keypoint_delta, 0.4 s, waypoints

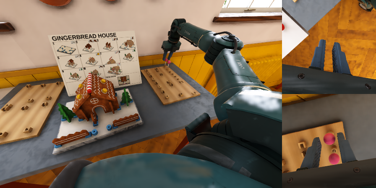R 187 277 684, -9 97 24, 95 1 32, 32. L -500 71 -22, -1 100 0, 79 0 -61, 15. Base. Head -32 43. Camera 363, 0 68 73, 100 0 0

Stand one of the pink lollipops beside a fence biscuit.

R499511503501501500500501500 L500500500 B500500500
